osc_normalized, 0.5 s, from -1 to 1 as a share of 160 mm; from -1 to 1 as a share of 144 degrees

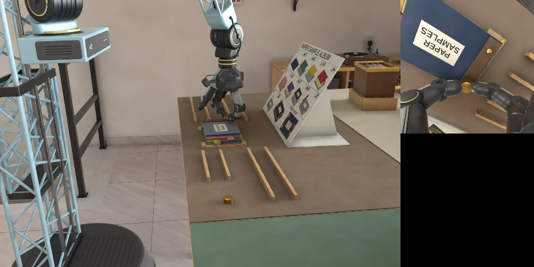R 615 -48 42, 0 0 -100, -54 84 0, 15, tips 0 -21 157, 30 127 155, 0 17 159, -30 127 155. Camera 526 -1330 448, -1 94 -34, 100 -1 -3

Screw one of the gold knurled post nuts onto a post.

[0.009, -0.005, -0.001, 0.002, 0.000, -0.390, 1.00, 0.000, 0.000, 0.000, 0.000, 0.000, 0.000, 0.000, 0.000, 0.000, 0.000, 0.000, 0.000]
